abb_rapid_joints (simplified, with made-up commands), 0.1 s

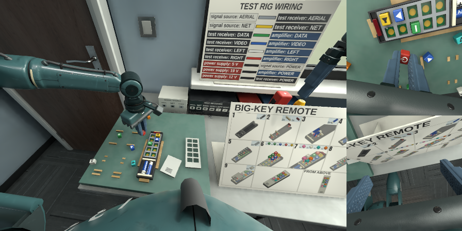R joints 126 63 -93 106 -65 112 -133, 379 -307 346, 1 1 -100, 0 -100 -1, 110. L joints 107 42 -117 110 97 -72 -52, 428 175 99, 0 1 -100, -90 44 0, 14. Torso joints 323. Base. Camera 111 10 496, 72 9 -68, 12 -99 0
T_ROB_R: MoveAbsJ [125.5,63.2,-92.6,105.7,-65.4,112.5,-132.7], v10, fine, tool0;
T_ROB_R: g_MoveTo 110.0;
T_ROB_L: MoveAbsJ [106.6,41.6,-116.6,109.7,96.9,-71.9,-52.0], v10, fine, tool0;
T_ROB_L: g_MoveTo 14.2;
Set_torso [322.9];
Set_base [0.0,0.0,0.0];

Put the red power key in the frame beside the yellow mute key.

T_ROB_L: MoveAbsJ [104.8,36.4,-116.1,105.5,97.5,-70.8,-32.5], v300, fine, tool0;
T_ROB_L: g_MoveTo 9.3;
